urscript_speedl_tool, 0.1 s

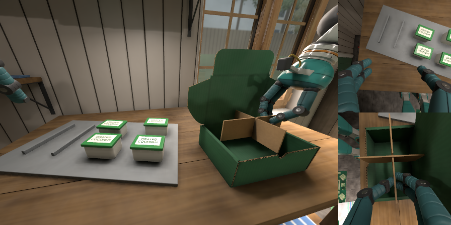R 276 127 276, -37 93 -5, -18 -2 98, 0, tips 0 -7 145, 12 6 146, -12 7 146. L -302 40 164, -9 93 36, 98 1 22, 100, tips 0 59 146, 12 -57 146, -12 -58 146. Base. Head -10 22. Camera 243, 0 37 93, 100 0 0

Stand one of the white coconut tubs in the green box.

speedl(in_tool([-0.039, -0.006, 0.111, 0.00, 0.00, 0.00]), a=5) # right
rq_move(255) # right
set_thumb([0.000, 0.000, 0.000]) # right
set_index([0.000, 0.000, 0.000]) # right
set_middle([0.000, 0.000, 0.000]) # right
speedl(in_tool([0.000, 0.000, 0.000, 0.00, 0.00, 0.00]), a=5) # left
rq_move(53) # left
set_thumb([0.000, 0.000, 0.000]) # left
set_index([0.000, 0.000, 0.000]) # left
set_middle([0.000, 0.000, 0.000]) # left
set_base([0.000, 0.000, 0.00])
set_head([0.00, 0.00])
